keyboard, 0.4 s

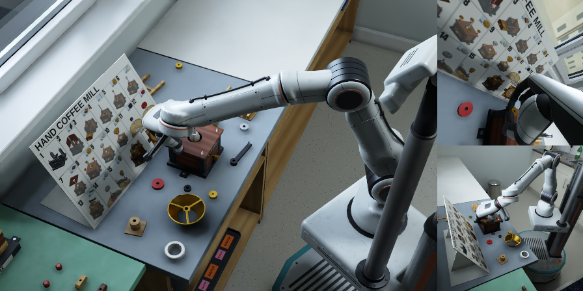R -147 1298 1171, 24 95 21, -65 0 76, 0, tips 23 51 153, 29 79 155, 9 64 89, -14 60 80, -31 60 72. Base. Camera 1389, 0 74 67, 100 1 0

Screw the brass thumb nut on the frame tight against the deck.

> d1 f1 e1 thumb -1 -3 2 index -1 4 3 middle 0 0 2 ring 0 0 2 little 0 -1 2
